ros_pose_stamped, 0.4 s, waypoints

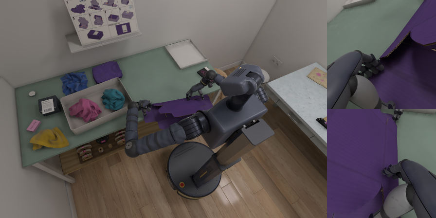R 370 -96 870, -37 5 -93, 47 87 -14, 96, tips 15 -12 123, 20 103 125, 4 106 125, -13 107 122, -28 104 102. L 467 269 819, -13 -19 -97, -68 73 -5, 68, tips 14 -4 123, 21 -87 126, 4 -87 125, -12 -88 122, -28 -90 109. Base. Camera -191 564 2001, 44 -29 -85, -47 -88 6
right_pose: {position: {x: 0.3704, y: -0.0957, z: 0.8702}, orientation: {x: -0.255, y: -0.949, z: 0.025, w: 0.186}}
right_gripper: {position: 0.0960}
right_thumb: {thumb_x: 0.0150, thumb_y: -0.0123, thumb_z: 0.1230}
right_index: {index_x: 0.0198, index_y: 0.1028, index_z: 0.1251}
right_middle: {middle_x: 0.0039, middle_y: 0.1065, middle_z: 0.1254}
right_ring: {ring_x: -0.0125, ring_y: 0.1067, ring_z: 0.1216}
right_little: {little_x: -0.0281, little_y: 0.1044, little_z: 0.1022}
left_pose: {position: {x: 0.4667, y: 0.2689, z: 0.8185}, orientation: {x: 0.359, y: -0.926, z: 0.064, w: 0.096}}
left_gripper: {position: 0.0680}
left_thumb: {thumb_x: 0.0145, thumb_y: -0.0043, thumb_z: 0.1227}
left_index: {index_x: 0.0210, index_y: -0.0873, index_z: 0.1255}
left_middle: {middle_x: 0.0040, middle_y: -0.0874, middle_z: 0.1249}
left_ring: {ring_x: -0.0124, ring_y: -0.0881, ring_z: 0.1215}
left_little: {little_x: -0.0279, little_y: -0.0896, little_z: 0.1091}
base: {forward: 0.0000, left: 0.0000, turn_left: 0.000}

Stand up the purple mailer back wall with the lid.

right_pose: {position: {x: 0.3590, y: -0.0883, z: 0.8430}, orientation: {x: -0.242, y: -0.952, z: 0.055, w: 0.177}}
right_thumb: {thumb_x: 0.0149, thumb_y: -0.0120, thumb_z: 0.1231}
right_index: {index_x: 0.0208, index_y: 0.1088, index_z: 0.1231}
right_middle: {middle_x: 0.0037, middle_y: 0.1062, middle_z: 0.1253}
right_ring: {ring_x: -0.0126, ring_y: 0.1067, ring_z: 0.1216}
left_pose: {position: {x: 0.4630, y: 0.2722, z: 0.8047}, orientation: {x: 0.358, y: -0.926, z: 0.067, w: 0.102}}
left_gripper: {position: 0.0754}
left_thumb: {thumb_x: 0.0105, thumb_y: 0.0033, thumb_z: 0.1211}
left_index: {index_x: 0.0207, index_y: -0.0875, index_z: 0.1255}
left_middle: {middle_x: 0.0036, middle_y: -0.0882, middle_z: 0.1258}
left_ring: {ring_x: -0.0124, ring_y: -0.0877, ring_z: 0.1217}
left_little: {little_x: -0.0279, little_y: -0.0896, little_z: 0.1094}
